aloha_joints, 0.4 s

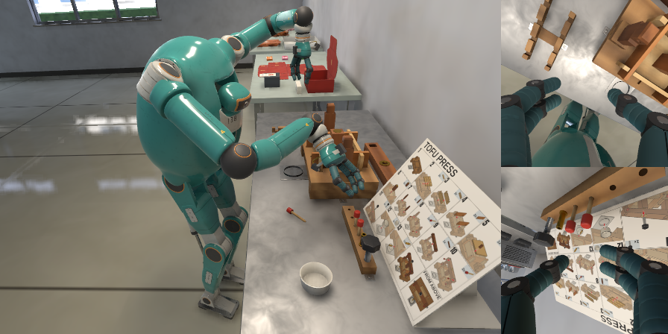R joints 62 33 -59 96 12 -101 -13, 577 -169 887, 64 -42 -64, 36 90 -23, 36, tips 0 -27 146, 12 26 147, -12 26 146. L joints 56 96 -25 129 -70 99 8, 310 330 1068, 1 0 -100, 71 -70 0, 56, tips 0 37 146, 12 -36 147, -12 -36 146. Torso joints 482. Base. Camera 578 -969 1418, -32 80 -51, 94 35 -5
[0.972, 1.683, -0.441, 2.253, -1.227, 1.724, 0.144, 0.44, 0.000, 0.037, 0.146, 0.012, -0.036, 0.147, -0.012, -0.036, 0.146, 1.080, 0.572, -1.036, 1.678, 0.208, -1.768, -0.219, 0.29, 0.000, -0.027, 0.146, 0.012, 0.026, 0.147, -0.012, 0.026, 0.146, 0.482, 0.000, 0.000, 0.000]

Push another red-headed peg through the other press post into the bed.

[0.972, 1.682, -0.442, 2.253, -1.227, 1.724, 0.144, 0.45, 0.000, 0.038, 0.146, 0.012, -0.036, 0.147, -0.012, -0.036, 0.146, 1.050, 0.480, -0.940, 1.507, 0.143, -1.779, 0.080, 0.28, 0.000, -0.027, 0.145, 0.012, 0.026, 0.146, -0.012, 0.027, 0.147, 0.482, 0.000, 0.000, 0.000]
